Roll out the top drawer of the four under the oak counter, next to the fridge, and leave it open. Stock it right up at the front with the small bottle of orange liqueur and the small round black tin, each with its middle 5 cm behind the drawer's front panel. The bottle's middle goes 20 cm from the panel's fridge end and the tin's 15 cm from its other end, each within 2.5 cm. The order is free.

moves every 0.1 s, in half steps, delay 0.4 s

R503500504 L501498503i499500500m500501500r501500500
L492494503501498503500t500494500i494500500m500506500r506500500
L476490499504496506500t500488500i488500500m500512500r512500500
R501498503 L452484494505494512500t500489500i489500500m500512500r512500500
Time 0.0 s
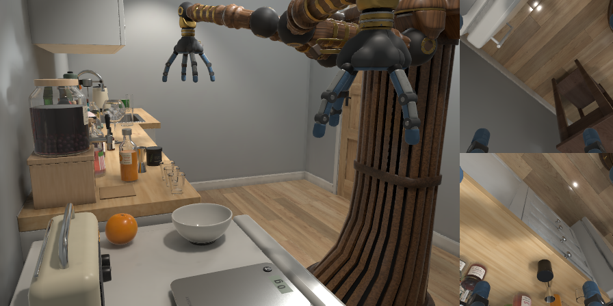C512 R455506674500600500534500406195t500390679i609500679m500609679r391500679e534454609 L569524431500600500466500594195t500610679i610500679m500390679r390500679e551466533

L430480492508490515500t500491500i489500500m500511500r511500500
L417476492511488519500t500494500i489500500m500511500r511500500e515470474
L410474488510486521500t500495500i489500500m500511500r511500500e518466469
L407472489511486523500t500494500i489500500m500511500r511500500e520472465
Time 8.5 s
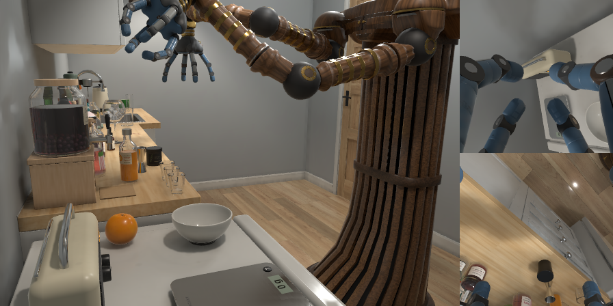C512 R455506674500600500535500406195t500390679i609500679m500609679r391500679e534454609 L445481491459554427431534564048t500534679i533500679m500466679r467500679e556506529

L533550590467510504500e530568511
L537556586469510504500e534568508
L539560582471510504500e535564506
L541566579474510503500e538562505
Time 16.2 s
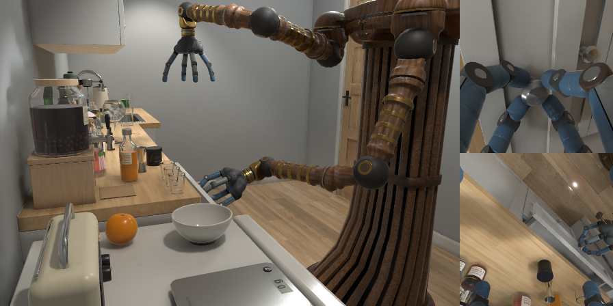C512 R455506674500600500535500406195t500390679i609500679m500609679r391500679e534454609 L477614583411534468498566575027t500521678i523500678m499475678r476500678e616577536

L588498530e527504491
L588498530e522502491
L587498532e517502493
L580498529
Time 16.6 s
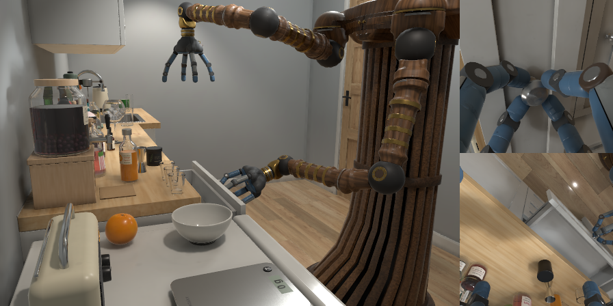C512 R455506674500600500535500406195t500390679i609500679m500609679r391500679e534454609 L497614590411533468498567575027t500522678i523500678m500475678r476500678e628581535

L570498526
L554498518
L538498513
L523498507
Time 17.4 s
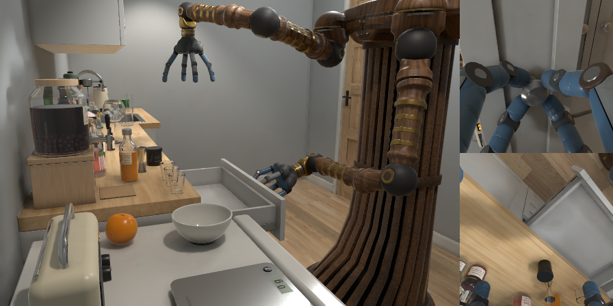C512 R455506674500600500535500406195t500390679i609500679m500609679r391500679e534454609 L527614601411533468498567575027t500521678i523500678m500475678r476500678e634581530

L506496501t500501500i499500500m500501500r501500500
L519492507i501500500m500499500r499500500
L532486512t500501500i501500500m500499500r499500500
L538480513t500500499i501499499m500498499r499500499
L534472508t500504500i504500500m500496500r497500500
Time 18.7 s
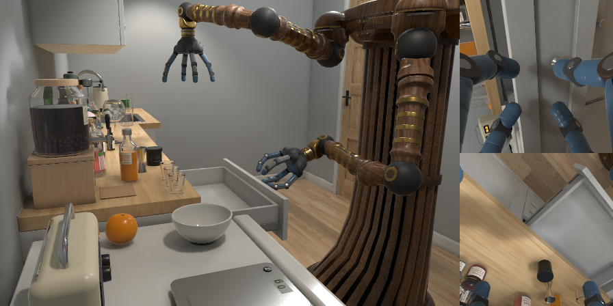C512 R455506674500600500535500406195t500390679i609500679m500609679r391500679e534454609 L536597601413541474509566574067t500543679i542500679m500456678r457500678e634578524

L420452494498520481500e468508538
L420464498499516484500e446498531
L418468499498516486500e422480512
L411468498498518486500e404458495
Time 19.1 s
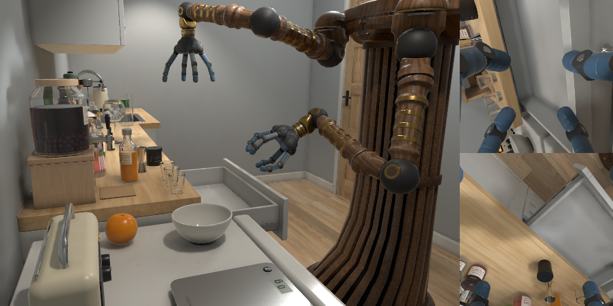C512 R455506674500600500534500406195t500390679i609500679m500609679r391500679e534454609 L525578596417554484529565571086t500553679i552500679m500447678r447500679e630576521

L407466498497518483500e394440483
L400464499498518481500e390430487
L394464501499520479500e391426495
L391466499498522477500e393416495
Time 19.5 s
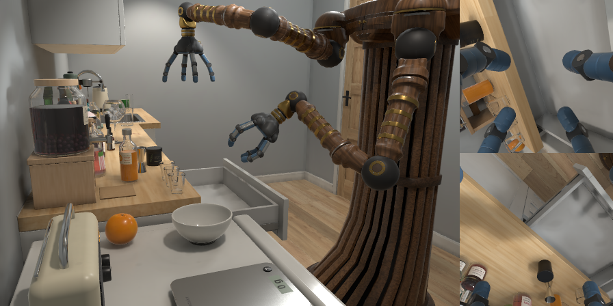C512 R455506674500600500535500406195t500390679i609500679m500609679r391500679e534454609 L507570595424565494547560565086t500553679i552500679m500447678r447500679e618575528

L391468499498522477500e394404496
L391472499500522478500e403402505
L392476497499520479500e411406516
L390480496500518482500e418408530
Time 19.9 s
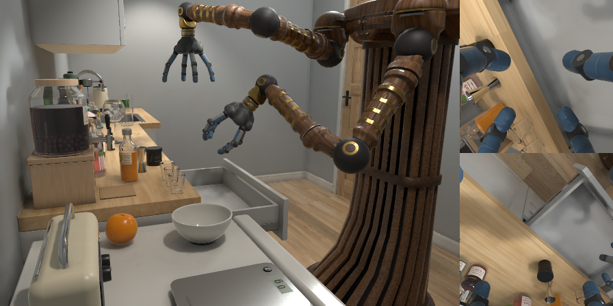C512 R455506674500600500535500406195t500390679i609500679m500609679r391500679e534454609 L485563596436577503565552556086t500553679i552500679m500447678r447500679e595560525

L391486499499514484500e423408542
L400492499497512487500
L410498497498512490500
L420500495498510490500
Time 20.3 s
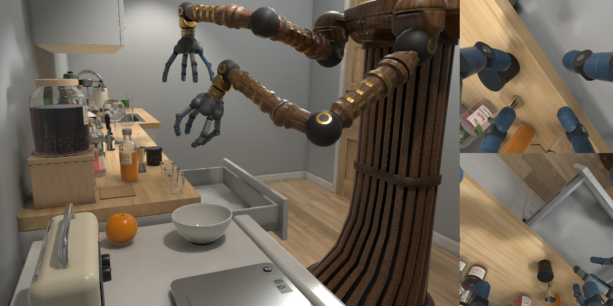C512 R455506674500600500534500406195t500390679i609500679m500609679r391500679e534454609 L462558596452587512581540543086t500553679i552500679m500447678r447500679e573540527

L429500494498508490500
L443502494497506492500
L458502495497504496500
L474502494498502499500
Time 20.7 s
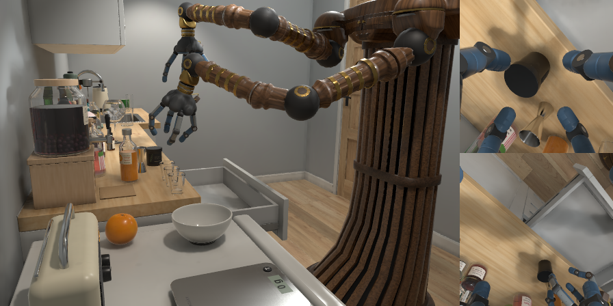C512 R455506674500600500534500406195t500390679i609500679m500609679r391500679e535454609 L441557597463592516589530534086t500553679i552500679m500447678r447500679e558521537

L488502492498500499500
hold
L504498497
hold
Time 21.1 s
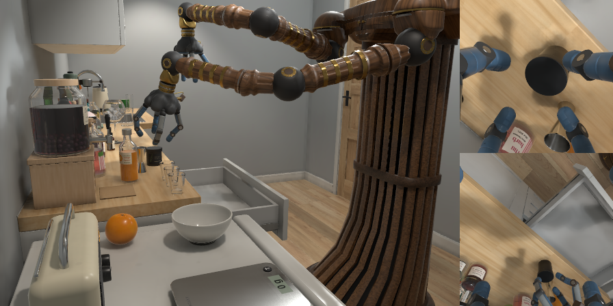C512 R455506674500600500534500406195t500390679i609500679m500609679r391500679e535454609 L429557597470594518593524528086t500553679i552500679m500447678r447500679e549507551

L505498498499500502500
hold
L504510497
L504526497
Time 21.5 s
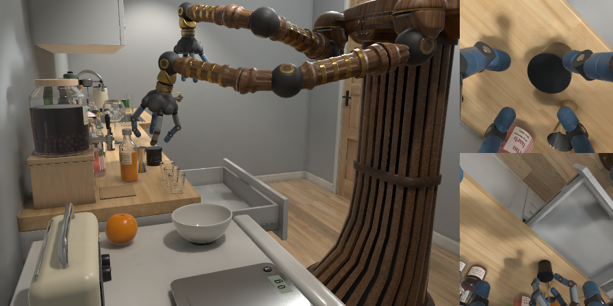C512 R455506674500600500535500406195t500390679i609500679m500609679r391500679e535454609 L428557596471594517593524528086t500553679i552500679m500447678r447500679e548505554

L504542500
L504548500
L504544500
L505534498
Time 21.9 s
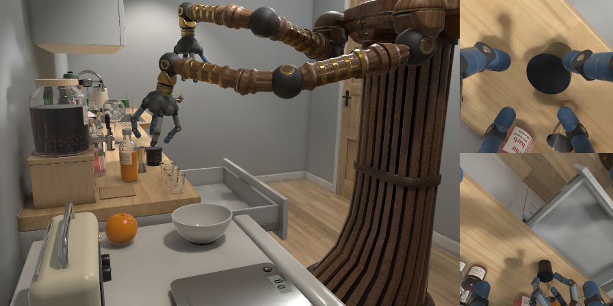C512 R455506674500600500534500406195t500390679i609500679m500609679r391500679e534454609 L428559596470594517593524528086t500553679i552500679m500447678r447500679e549506553

L505528498
L505526498
L504522500e496496512
L503518499
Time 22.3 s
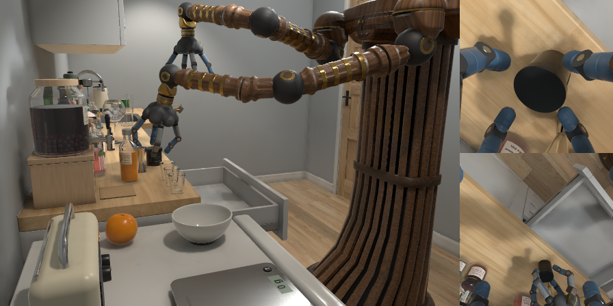C512 R455506674500600500535500406195t500390679i609500679m500609679r391500679e534454609 L428569596470594517593524528086t500553679i552500679m500447678r447500679e550510555

L504508497
hold
hold
hold
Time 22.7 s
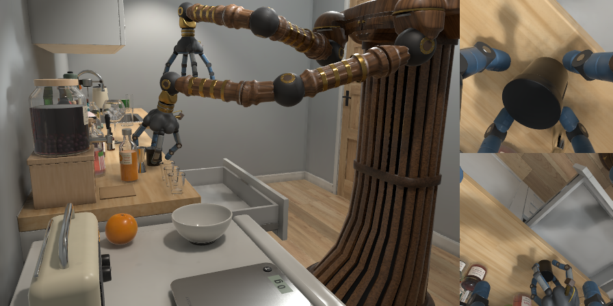C512 R455506674500600500535500406195t500390679i609500679m500609679r391500679e534454609 L428575596470594517593524528086t500553679i552500679m500447678r447500679e550512555

hold
hold
L505498498
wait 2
L505496498
hold
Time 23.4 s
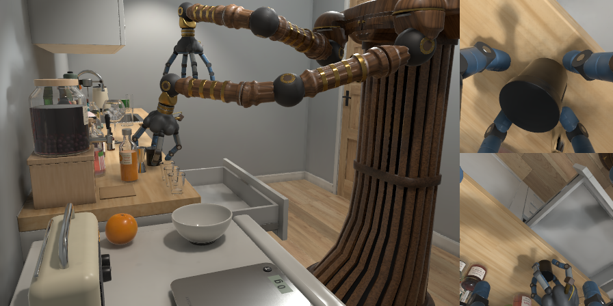C512 R455506674500600500535500406195t500390679i609500679m500609679r391500679e534454609 L428576596470594517593524528086t500553679i552500679m500447678r447500679e550512555

hold
Lt500496500i496500500m500504500r505500500
L504498500
Lt500496500i496500500m500504500r506500500
Lt500496500i496500500m500504500r506500499
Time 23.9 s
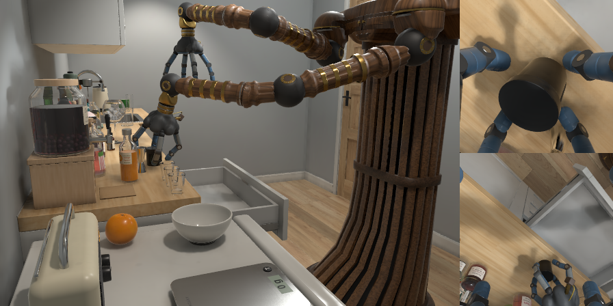C512 R455506674500600500535500406195t500390679i609500679m500609679r391500679e534454609 L428576596470594517593524528086t500553679i552500679m500447678r447500679e550513555

Lt500496500i496500500m500504500r505500499
Lt500496500i496500500m500504500r505500500
Lt500496500i496500500m500504500r504500500
Lt500496500i496500500m500504500r504500500
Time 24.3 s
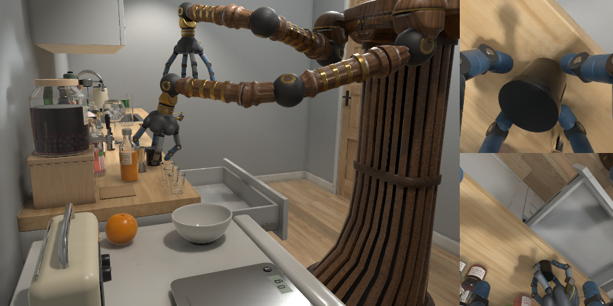C512 R455506674500600500535500406195t500390679i609500679m500609679r391500679e534454609 L428576596470594517593524528078t500549679i548500678m500451678r453500679e550513555

Lt500496500i496500500m500504500r504500500
Lt500496500i496500500m500504500r504500500
Lt500496500i496500500m500504500r504500500
Lt500496500i496500500m500504500r504500500
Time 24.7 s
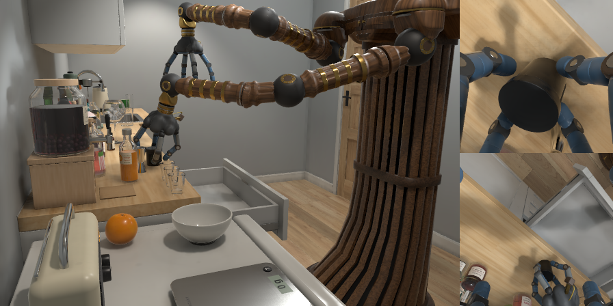C512 R455506674500600500535500406195t500390679i609500679m500609679r391500679e534454609 L428576596470594517593524528068t500543679i544500678m500456678r458500679e550513555

Lt500501500i499500500m500504500r499500500
Lt500497499i494500498m500505498r506500498
Lt500491496i487500495m500513495r514500494
Lt500485494i480499492m501519492r521500491
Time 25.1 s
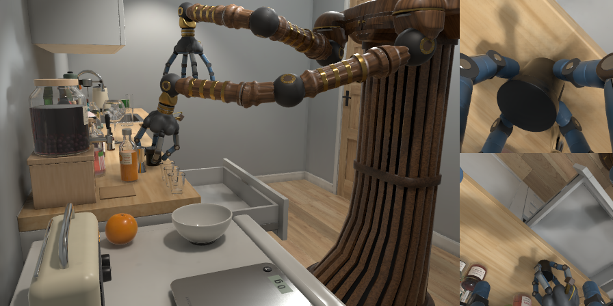C512 R455506674500600500535500406195t500390679i609500679m500609679r391500679e534454609 L428576596470594517593524528058t500538679i539500679m500460679r462500679e550513555

L504490500i481499492
L505470498i481500492
L509454500500502500500
L518450504500510500500
L526460511500518500500
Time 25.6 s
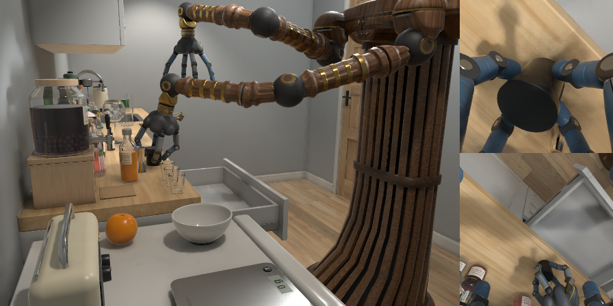C512 R455506674500600500535500406195t500390679i609500679m500609679r391500679e534454609 L428576596470594517593524528055t500537678i537500678m499463678r464500678e550513555

L532478512500528500500
L538494514501536498500
L540498518501538498500
L542498519500538500500
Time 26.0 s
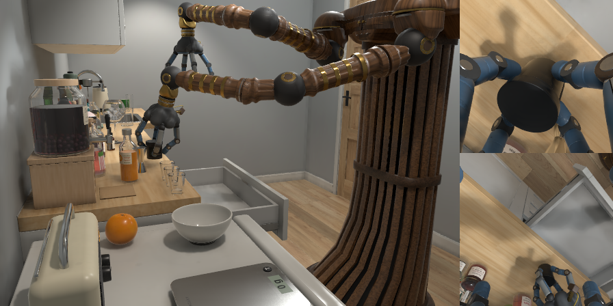C512 R455506674500600500535500406195t500390679i609500679m500609679r391500679e534454609 L430568597471594518594525525054t500537678i537500678m499463678r464500678e550511552

L543498517500536500500e504504488
L543498517501536498500
L541498516501538498500
L540500518501538498500
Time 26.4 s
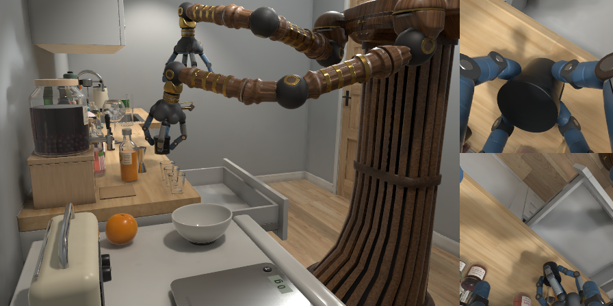C512 R455506674500600500535500406195t500390679i609500679m500609679r391500679e534454609 L437566600476594524597524502054t500537678i537500678m499463678r464500678e552514548

L539498520500536500500
L541498521500536500500
L542500519501538498500
L542500519501538498500
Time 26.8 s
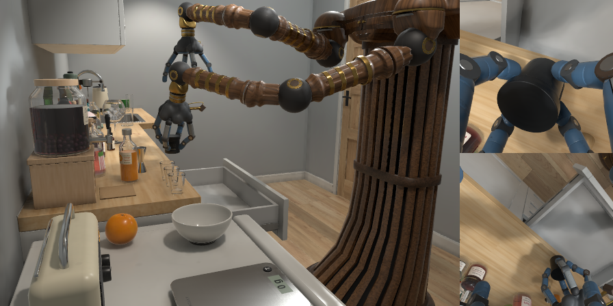C512 R455506674500600500535500406195t500390679i609500679m500609679r391500679e534454609 L446566605483594530594524474054t500537678i537500678m499463678r464500678e554516545

L540500518500536500500
L538502517500536500500
L535500515501538498500e492486512
L533500514501538498500r519501491
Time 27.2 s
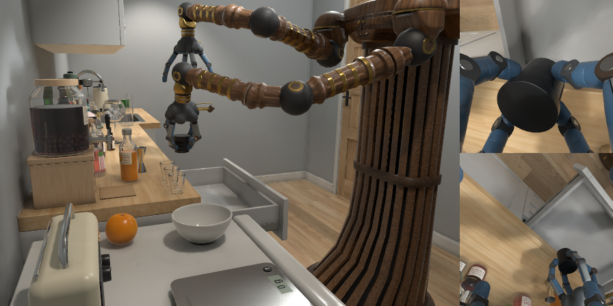C512 R455506674500600500535500406195t500390679i609500679m500609679r391500679e534454609 L455566609492594533583525449054t500537678i537500678m499463678r464500678e555518544

L531500513500536500500
L534502517498536499500
L534502517498538499500
L534502517501538498500
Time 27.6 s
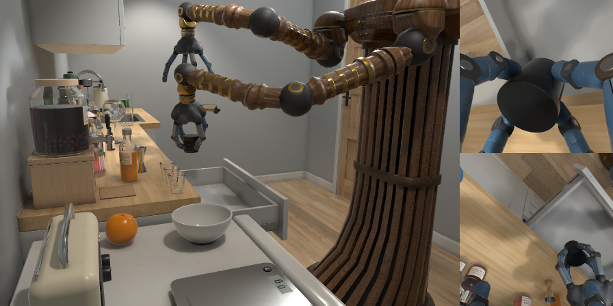C512 R455506674500600500535500406195t500390679i609500679m500609679r391500679e534454609 L463567613502594534565525428054t500537678i537500678m500463678r464500678e555518545

L533502514501536498500
L535502515500536500500
L535504515500536500500
L534504517500536500500
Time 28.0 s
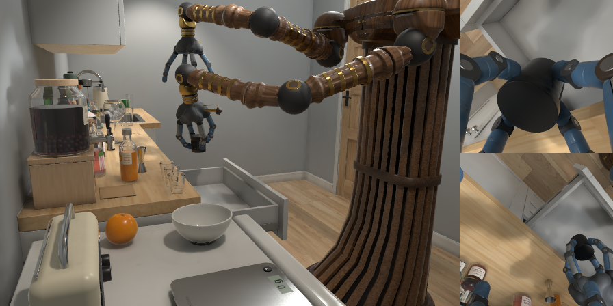C512 R455506674500600500535500406195t500390679i609500679m500609679r391500679e534454609 L470568617512594531542524413054t500537678i537500678m499463678r464500678e554517547

L534502517500538500500e491486518
L533502514500538500500
L531502513500536500500
L529504514498536499500
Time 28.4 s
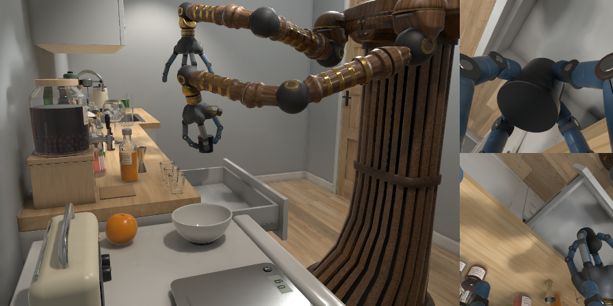C512 R455506674500600500535500406195t500390679i609500679m500609679r391500679e534454609 L477569620520594527517524404054t500537678i537500678m499463678r464500678e553517550

L525506513498536499500
L524510510500534500500i482501492m500517492r519502492
L522516509500528500500
L522526509500518500500
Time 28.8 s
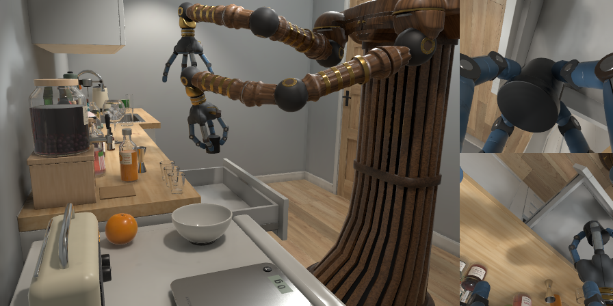C512 R455506674500600500535500406195t500390679i609500679m500609679r391500679e534454609 L484570623527594521489524404054t500537678i537500678m499463678r464500678e552516552

L521542508500508500500
L516556504
L510562503
L504556500i482501493m501516494e505514512
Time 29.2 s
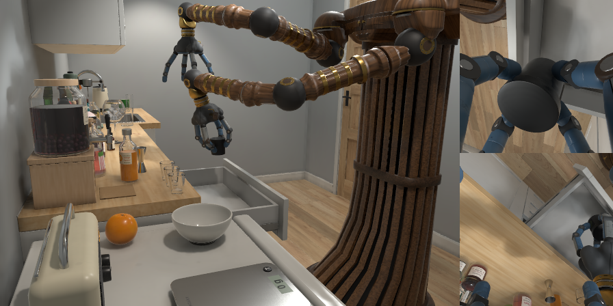C512 R455506674500600500534500406195t500390679i609500679m500609679r391500679e534454609 L488573626531594513465524409054t500537678i537501678m499464677r464501678e551516556

L503542499
L504524497
L504510497
hold
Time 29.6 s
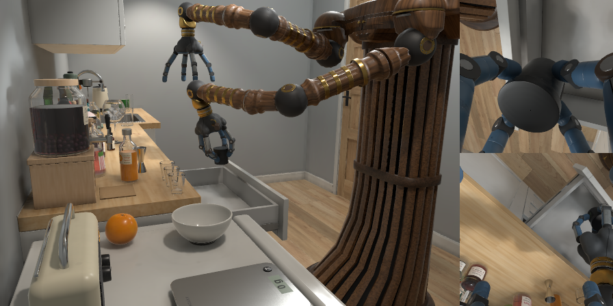C512 R455506674500600500535500406195t500390679i609500679m500609679r391500679e534454609 L491584627532594512462524411054t500537678i537501678m499464677r464501678e553522558

hold
hold
L503498499
hold
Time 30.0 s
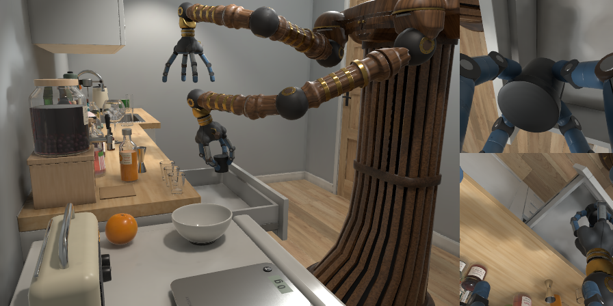C512 R455506674500600500534500406195t500390679i609500679m500609679r391500679e534454609 L491591627532594512462524411054t500537678i537501678m499464677r464501678e554524559

L503498499
hold
L503498499
Lt500486494i482502493m502516494r519500492
hold
L503504499
L503518499
L504536500
L504552500
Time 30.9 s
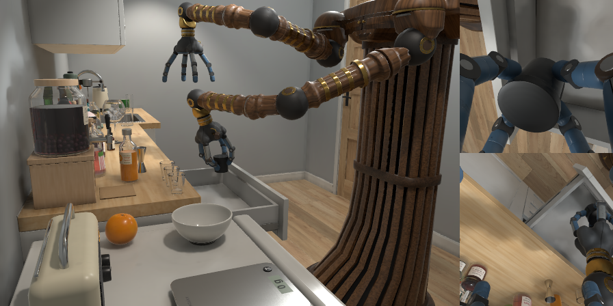C512 R455506674500600500535500406195t500390679i609500679m500609679r391500679e534454609 L491591627532594512462524411054t500537678i537501678m499463677r464500678e554524559

L504558500
L503554499
L503544499
L504534500
